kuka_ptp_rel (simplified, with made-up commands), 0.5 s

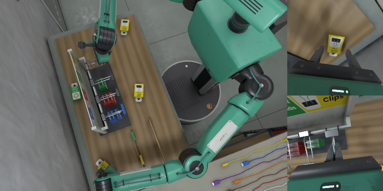R joints 90 47 -82 112 71 -90 70, 617 -210 1091, 38 -3 -92, -10 -99 -1, 3. L joints 77 25 -71 43 82 -84 126, 813 287 951, 7 -19 -98, 93 37 -1, 68. Torso joints 675. Base. Camera 595 251 2051, -11 -21 -97, -90 44 1

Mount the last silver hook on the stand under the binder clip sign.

R: PTP_REL {A1 -0.43, A2 -0.93, A3 -0.18, A4 -2.47, A5 0.77, A6 -0.01, A7 -1.54}
R: GRIP(0.0)
L: PTP_REL {A1 -0.56, A2 -0.16, A3 0.14, A4 -0.12, A5 -0.23, A6 0.70, A7 0.14}
